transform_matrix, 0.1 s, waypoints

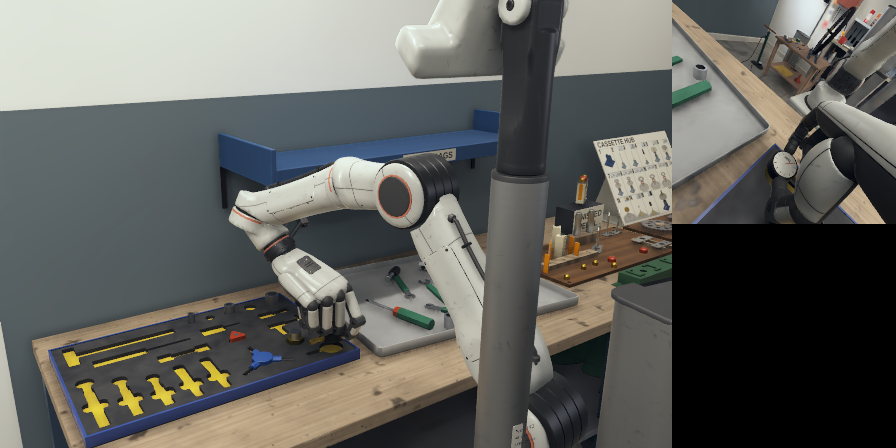R 522 95 860, 0 -14 -99, -89 -45 7, 24, tips 24 34 155, 24 94 156, 9 64 89, -14 61 79, -31 60 72. Base. Camera -508 545 1436, 87 -39 -29, -41 -91 -1
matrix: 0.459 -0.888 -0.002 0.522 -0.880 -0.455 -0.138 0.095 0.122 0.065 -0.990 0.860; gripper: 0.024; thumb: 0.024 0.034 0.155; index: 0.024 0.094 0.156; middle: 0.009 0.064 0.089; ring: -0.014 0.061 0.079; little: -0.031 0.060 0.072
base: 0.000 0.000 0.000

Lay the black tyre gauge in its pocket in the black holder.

matrix: 0.399 -0.917 -0.014 0.521 -0.910 -0.394 -0.131 0.099 0.114 0.065 -0.991 0.851; gripper: 0.008; thumb: 0.024 0.042 0.154; index: 0.025 0.087 0.153; ring: -0.014 0.062 0.079; little: -0.030 0.059 0.072
